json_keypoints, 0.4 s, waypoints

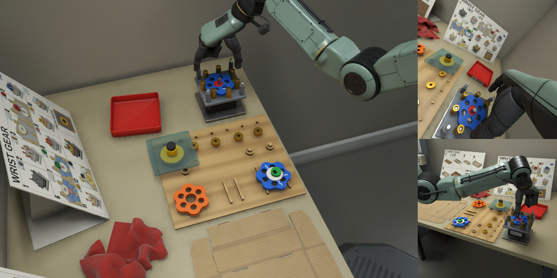R 751 -95 974, 0 0 -100, 81 58 0, 69, tips 20 -4 149, 20 116 150, 8 52 90, -13 48 80. Base. Camera 263 716 1786, 34 -53 -77, -85 -52 -2
{"arm": {"points": [751.0, -94.7, 1093.9, 715.0, -120.8, 973.8, 787.3, -68.6, 973.9], "thumb": [19.7, -4.0, 148.5], "index": [19.6, 116.2, 150.2], "middle": [8.0, 52.4, 89.5], "ring": [-13.3, 48.3, 79.6]}, "base": [0.0, 0.0, 0.000]}

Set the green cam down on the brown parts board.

{"arm": {"points": [751.5, -94.9, 1093.7, 711.0, -124.0, 973.7, 791.9, -65.6, 973.7], "thumb": [19.6, -11.9, 148.0], "index": [19.5, 124.0, 148.5], "middle": [8.0, 52.3, 89.1], "ring": [-13.3, 48.3, 79.7]}, "base": [0.1, 0.0, 0.000]}
